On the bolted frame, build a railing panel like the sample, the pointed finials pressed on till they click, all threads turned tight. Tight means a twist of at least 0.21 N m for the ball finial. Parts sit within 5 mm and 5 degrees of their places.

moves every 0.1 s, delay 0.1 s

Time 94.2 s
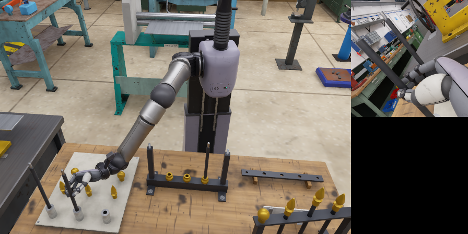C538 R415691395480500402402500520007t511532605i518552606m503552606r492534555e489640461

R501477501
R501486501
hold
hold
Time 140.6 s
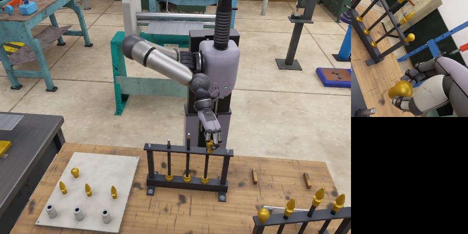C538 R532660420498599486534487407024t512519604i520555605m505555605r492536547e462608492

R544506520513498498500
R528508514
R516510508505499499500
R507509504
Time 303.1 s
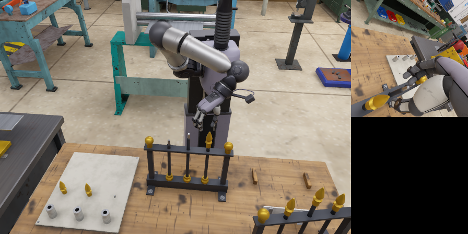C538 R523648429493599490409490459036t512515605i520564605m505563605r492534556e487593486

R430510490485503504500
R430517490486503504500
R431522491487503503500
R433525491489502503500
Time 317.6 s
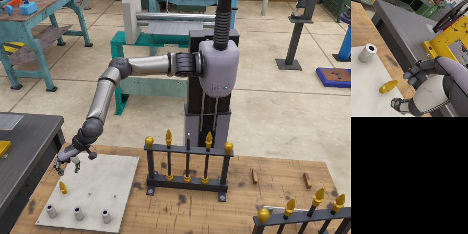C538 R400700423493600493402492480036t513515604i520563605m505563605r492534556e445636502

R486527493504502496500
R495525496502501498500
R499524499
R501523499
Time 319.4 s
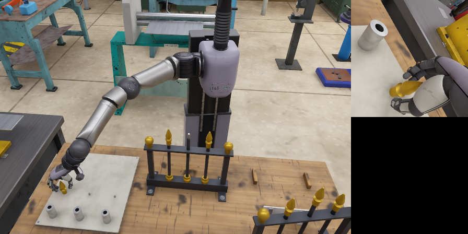C538 R392718421500600500401500483036t513515604i520563605m505563605r492534556e455647485

Rt501511500i499493499m498492498
Rt501512500i499493499
Rt501514498i500492498m500492497
Rt502513498i500494499m500493498
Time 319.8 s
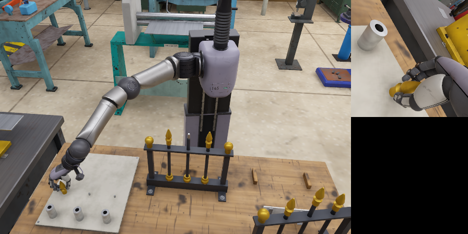C538 R392718421500600500401500483018t514526605i519557604m503556603r492534556e455647485

Rt502514497i500494499m500494499
Rt501516495i500494499m500494498
Rt500516495i499494499m500493498
R501499501t499516495m501493497
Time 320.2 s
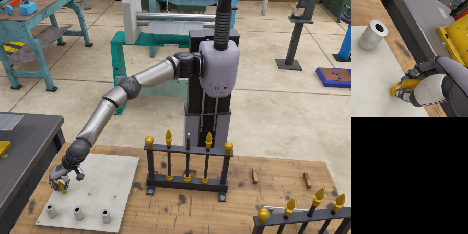C538 R392718421500600500401500483009t515532605i519554604m503553603r492534556e455647485

Rt499516494
hold
hold
R501492501
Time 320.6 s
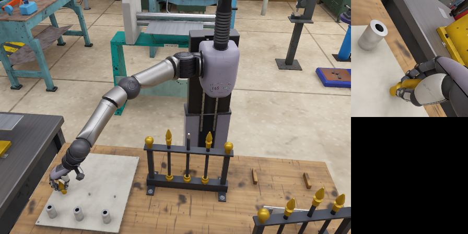C538 R393718421500600500401500483009t514532605i519554605m503553604r492534556e455647485

R502484501
R509474502497500502500
R519468504494499504500
R535464505490498506500
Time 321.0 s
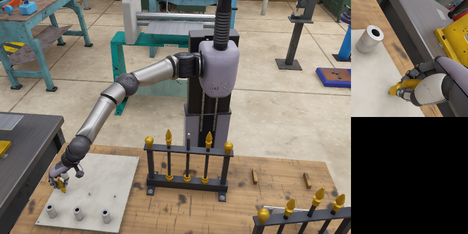C538 R393714421499600499401499483009t514533605i519554605m503554604r492534556e453644487

R549461506488497507500
R560459503486496508500
R566458499485496509500e481504546
R568457496485496509500e487509533
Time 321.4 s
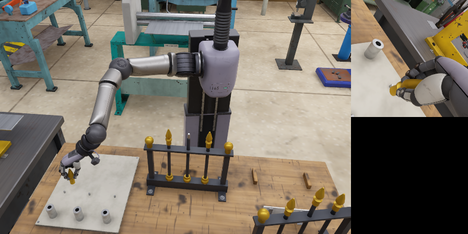C538 R404704422493599489402491482009t514533605i519554605m503554604r492534556e446635501

R568456493486496509500e493506519
R567456491488496508500
R566457489491496507500
R565458487493496506500
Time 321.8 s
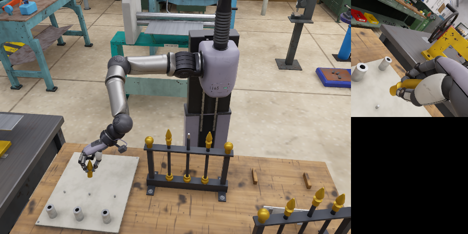C538 R427689420483595473405477480009t514533605i519554605m503554604r492534556e443636509

R564458485495496506500
R565459485497496504500
R565460487499496503500
R566460491501496502500
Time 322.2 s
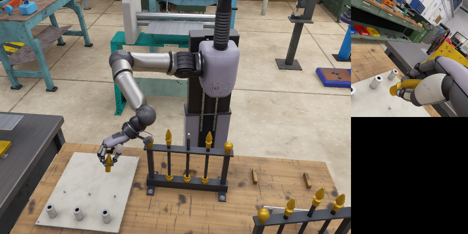C538 R447677415479592467407470477009t514533605i519554605m503554604r492534556e446627503

R567461496503496501500
R567462503505496500500e526470480
R567464510507496499500e525473483
R567466516509496497500
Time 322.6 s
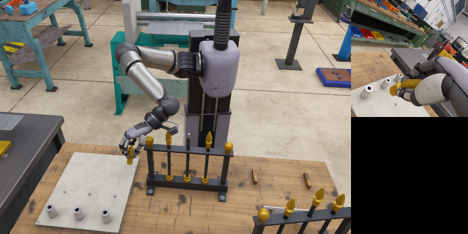C538 R467665413479593468408470473009t514533605i519554605m503554604r492534556e455616495

R567468521511496496500
R567470524512496495500
R566472527513495495500
R565474529514495494500e531473494
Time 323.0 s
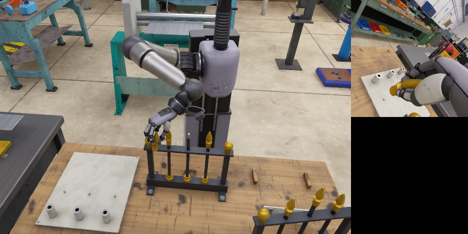C538 R488655419484596478409477466009t514533605i519554605m503554604r492534556e463608491

R562476529515495494500e533471497
R555480527513496494500
R545485523511497495500
R531494516508498496500
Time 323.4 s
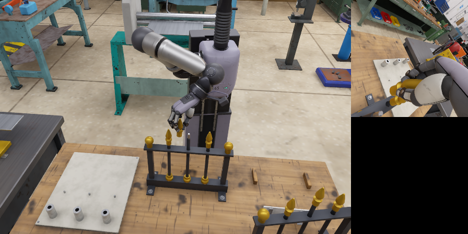C538 R506648428491599492410488459009t514533605i519554605m503554604r492534556e473600489

R518502509
R508505504
hold
hold
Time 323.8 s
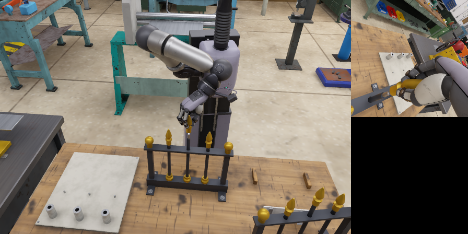C538 R512648431494600497410493457009t514533605i519554605m503554604r492534556e476597488

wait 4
R501500501
hold
hold
hold
R502500500
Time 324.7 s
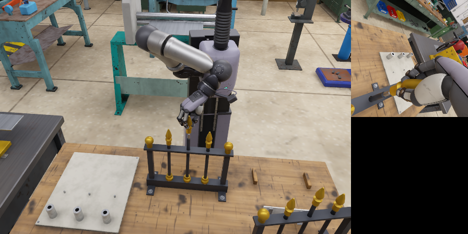C538 R512649431494600497410493457009t514533605i519554605m503554604r492534556e476598488

R502501500
R502502500501500500500
R502504501502500501500e504497500
R502507501e506495501
R502511501e506495501
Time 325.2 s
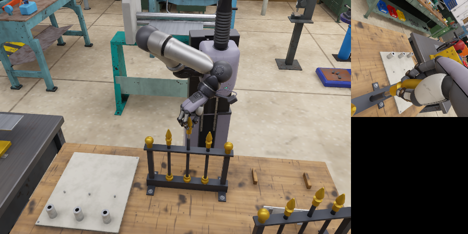C538 R512650431494600498410494457009t514533605i519554605m503554604r492534556e477598488

R502514501e504498499
R501517501e502501497
R501519500
R501520500
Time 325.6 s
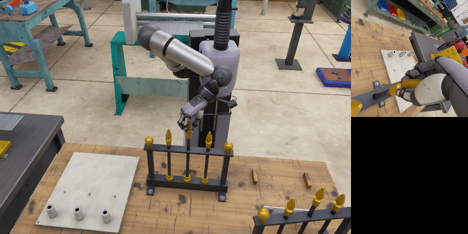C538 R513654431493600499410494457009t514533605i519554605m503554604r492534556e478597488

R501518501
R501520501
R500517499t499510496
R499512499
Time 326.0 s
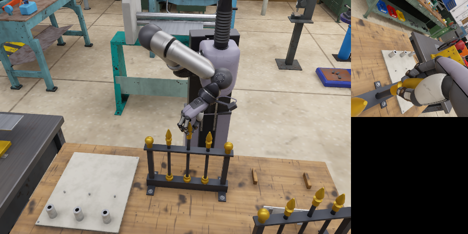C538 R513656432493600497410492457008t514534604i519555605m503555602r492534556e479597487

R499504499i499494498m500494499
R499495499
R500490499
R500487500
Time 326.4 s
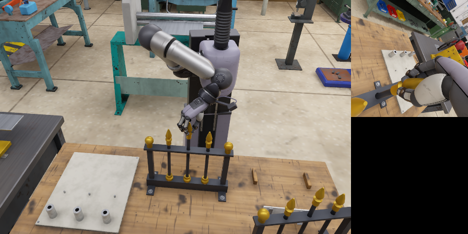C538 R513656431493600498410493457009t514534604i519555605m503555602r492534556e479597487

R501487501
hold
hold
hold
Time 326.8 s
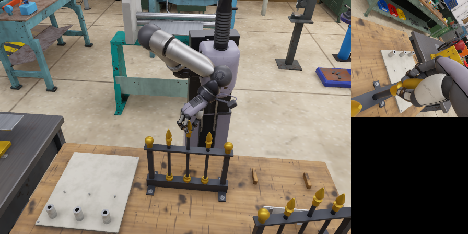C538 R513653431493600499410494457009t514534604i518555605m503555603r492534556e479596488

hold
R501499501
R501501501
R501504501
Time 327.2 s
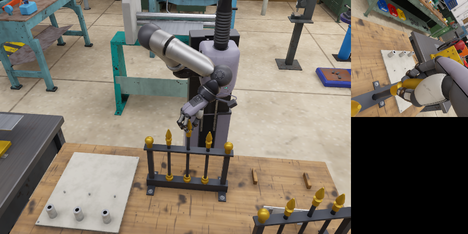C538 R513653431493600499410494457009t514534604i518555605m503555603r492534556e479596488

R501506501
R501506501
R501505501
hold
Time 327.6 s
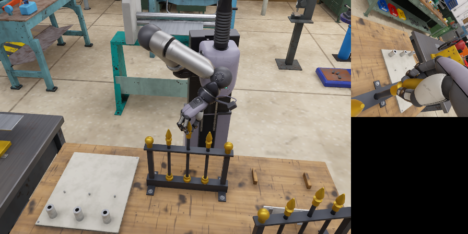C538 R513655431493600499410494457009t514534604i518555605m503555603r492534556e478597488

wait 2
Rt500508498i499496499m500496499
Rt500503499i500499499m500499499
Rt500499500i500501500m500501500
Rt500498500i500502500m500502500
Rt500496500i500503500m500503500
Rt500495500i500504500m500504500
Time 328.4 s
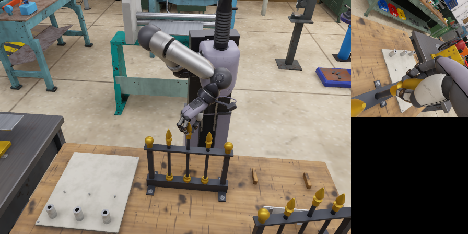C538 R513656431493600499410494457012t514532604i519556605m502556603r492534556e478597487

Rt499483500i500510500m501512501
Rt499483500i501508501m502510502
Rt499488500i501503500m502505501
Ri501499500m502499501
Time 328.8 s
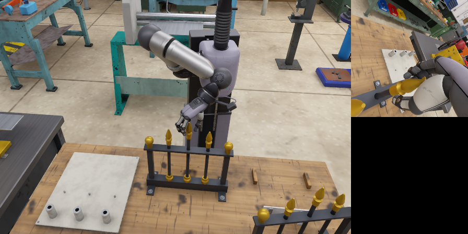C538 R512656431493600499410494457033t513520604i519564605m503566604r492534556e478597487

Rm501496500
hold
hold
R501493500
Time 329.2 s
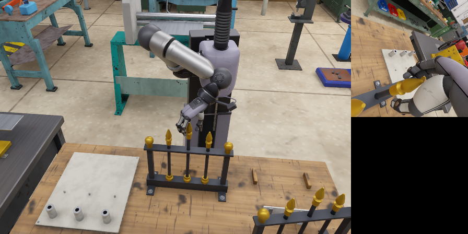C538 R512656431493600499410494457037t513515604i520564605m505564605r492534556e478597487

R502485500
R502475501
R501469502
R500468503497500500500
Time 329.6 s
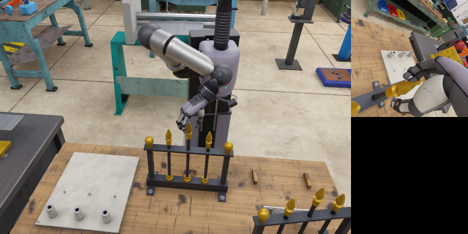C538 R513651431493600499410493457037t513515604i520564605m505564605r492534556e479596488

R497470506492500500500
R490474512486500500500
R481477521481500501500
R469484531478501500500
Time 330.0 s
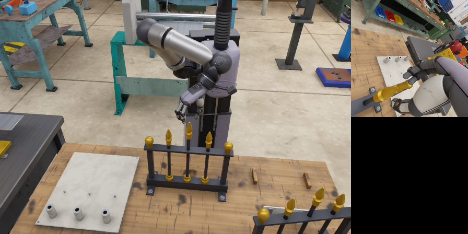C538 R511642433493599490410490458037t513515604i520564605m505564605r492534556e477594493

R460491539478501500500
R456500542482500499500e440537542
R457505541488499499500e440555531
R465507533e450558519
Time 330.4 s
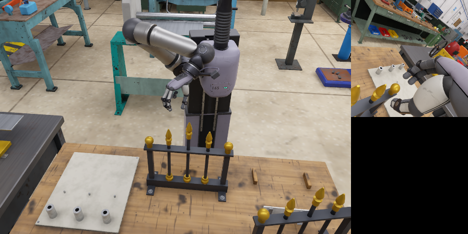C538 R498639444493595469410481462037t513515604i520564605m505564605r492534556e462598506

R474505524e465550511
R485502514e481532505
Re490517502
hold
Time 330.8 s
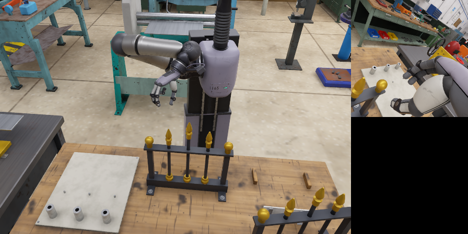C538 R490641451494594465410480462037t513515604i520564605m505564605r492534556e449614511

hold
R501500500500500500500
R501500500
hold
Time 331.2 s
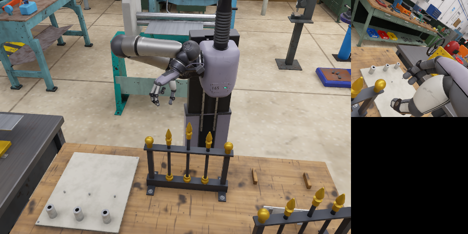C538 R490641451494594465410480462037t513515604i520564605m505564605r492534556e448615511

hold
hold
hold
hold
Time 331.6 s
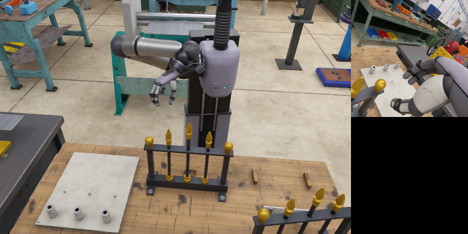C538 R490641451494594465410480462037t513515604i520564605m505564605r492534556e448615511

hold
hold
hold
hold
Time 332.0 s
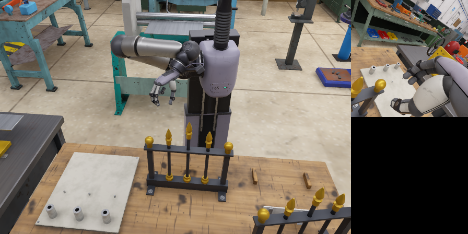C538 R490641451494594465410480462037t513515604i520564605m505564605r492534556e448615511

done
